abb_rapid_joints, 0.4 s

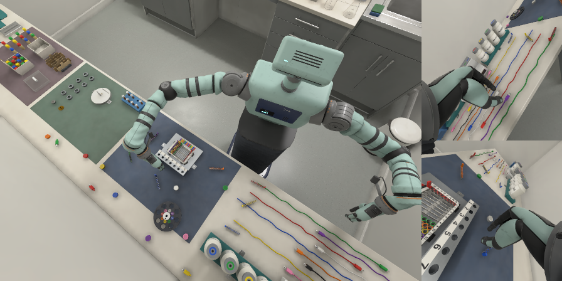R joints 50 78 -40 71 145 -89 -44, 516 -429 91, -1 0 -100, 38 92 0, 8, tips 12 25 104, 13 54 105, 6 37 62. L joints 7 73 30 118 122 -104 29, 397 401 202, 0 0 -100, -88 48 0, 8, tips 13 -24 105, 13 -54 105, 6 -36 62. Torso joints 238. Base. Camera 631 -79 1012, -34 -17 -92, -40 91 -2
T_ROB_R: MoveAbsJ [50.1,77.7,-39.7,70.6,145.5,-88.9,-44.3], vmax, fine, tool0;
T_ROB_R: g_MoveTo 8.1;
T_ROB_R: Set_thumb [12.5,24.6,104.5];
T_ROB_R: Set_index [12.8,54.2,105.3];
T_ROB_R: Set_middle [5.6,36.6,61.9];
T_ROB_L: MoveAbsJ [6.7,72.8,30.0,118.0,122.1,-104.1,28.9], vmax, fine, tool0;
T_ROB_L: g_MoveTo 8.0;
T_ROB_L: Set_thumb [12.6,-24.5,104.7];
T_ROB_L: Set_index [12.8,-53.8,105.3];
T_ROB_L: Set_middle [5.5,-36.4,61.9];
Set_torso [238.5];
Set_base [0.0,0.0,0.0];

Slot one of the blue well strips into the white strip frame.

T_ROB_R: MoveAbsJ [51.1,76.8,-40.7,67.6,137.1,-77.9,-35.4], vmax, fine, tool0;
T_ROB_R: Set_thumb [12.2,24.5,104.4];
T_ROB_R: Set_index [12.6,54.6,105.1];
T_ROB_R: Set_middle [5.6,36.6,61.5];
T_ROB_L: g_MoveTo 8.5;
T_ROB_L: Set_thumb [12.7,-24.0,104.3];
T_ROB_L: Set_index [12.8,-54.5,105.2];
T_ROB_L: Set_middle [5.5,-36.5,62.1];
Set_base [-0.1,-0.1,0.0];
